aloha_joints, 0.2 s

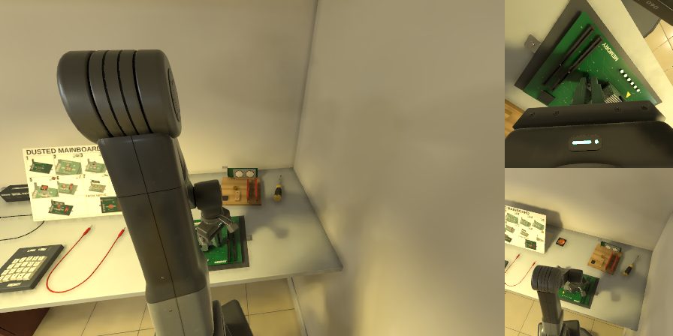R joints 14 24 120 0 36 -42, 341 -135 42, 0 0 -100, -48 88 0, 8. Torso joints 432. Base. Camera -91 -42 651, 72 -39 -57, -48 -88 0
[0.238, 0.418, 2.087, -0.002, 0.631, -0.734, 0.07, 0.432, 0.000, 0.000, 0.000]

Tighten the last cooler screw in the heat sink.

[0.228, 0.413, 2.094, -0.005, 0.631, -0.325, 0.21, 0.432, 0.000, 0.000, 0.000]
